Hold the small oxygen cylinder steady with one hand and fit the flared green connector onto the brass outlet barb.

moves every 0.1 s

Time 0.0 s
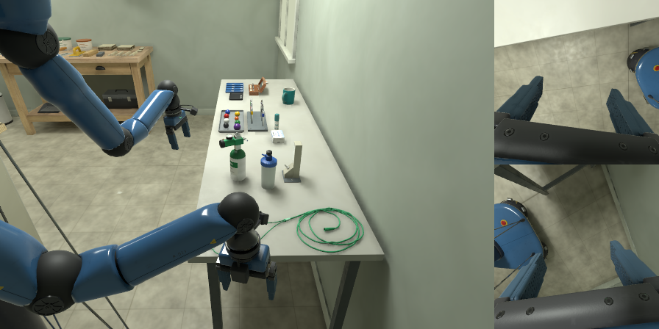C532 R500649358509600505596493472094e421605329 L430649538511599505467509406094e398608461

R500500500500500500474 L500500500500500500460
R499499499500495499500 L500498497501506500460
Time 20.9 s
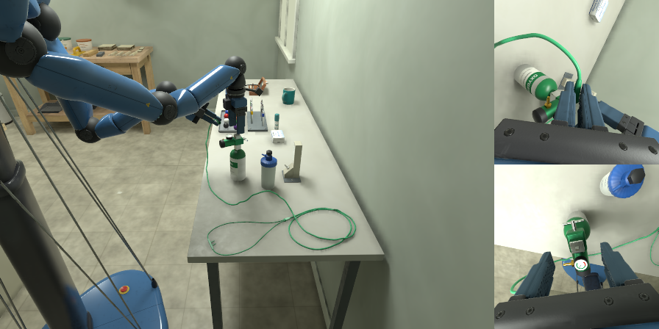C532 R490624517500600500541500409068e437580459 L472622530574561527556421526011e356618504

R500525498 L504506496
R500528499 L505507496
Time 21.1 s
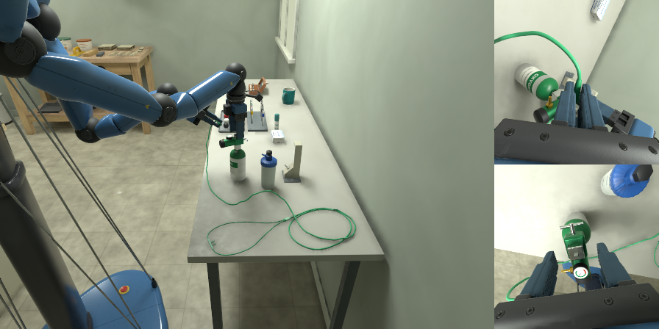C532 R490631516500600500541500409058e436581458 L473624529574561527556421526011e356618504

R500525500 L505507497500501500500
R500522500 L505507497
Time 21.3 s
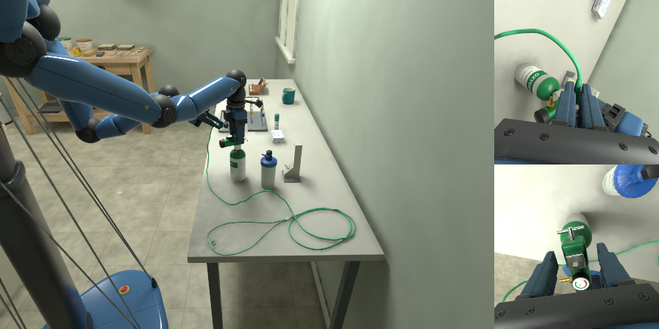C532 R490636516500600500541500409058e436582457 L474625529574561526556421525011e356618504

R499520500 L505507497
R499511500
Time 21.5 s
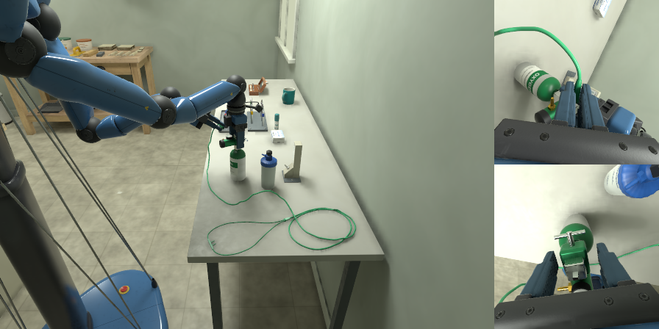C532 R490640516500600500541500409058e436582457 L475627528574561526556421525011e357618504

R500503500 L500501499
hold
R500499500500501500460
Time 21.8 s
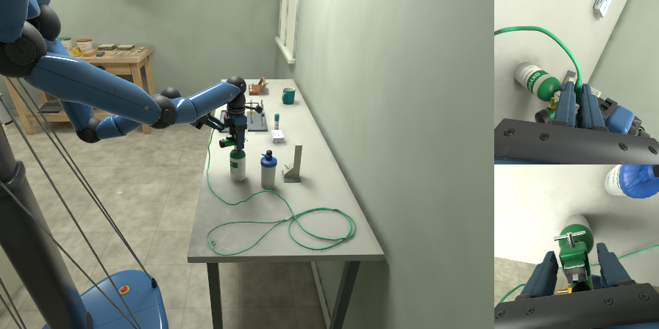C532 R490640516500600500541500409058e436582457 L475627528574561526556421525011e357618504

R499499500500501500460
R500500500500500500460
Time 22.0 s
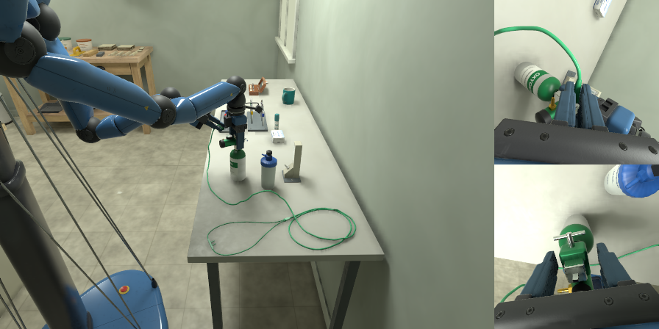C532 R490640516500600500540500408053e436582457 L475627528574561526556421525011e357618504

R500500500500499500460
R500499500500500500462
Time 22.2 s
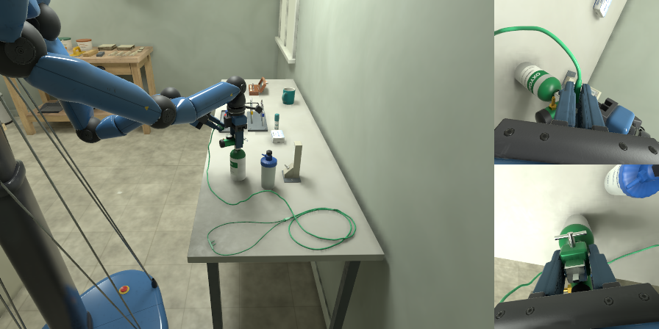C532 R490640516500600500541500409037e436582457 L475627528574561526556421525011e357618504

hold
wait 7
R499498500
